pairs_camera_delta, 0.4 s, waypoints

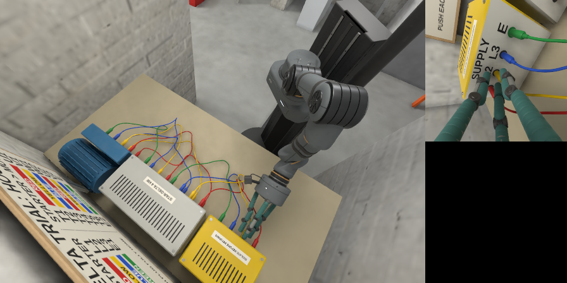R 112 303 637, -50 87 7, -62 -41 67, 24. Base. Camera 831, 3 -45 -90

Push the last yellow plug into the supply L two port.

position x=+0 y=+0 z=+0 rotation rx=+0.0 ry=+0.0 rz=+0.1 | base forward=+0 left=+0 turn_left=+0.0
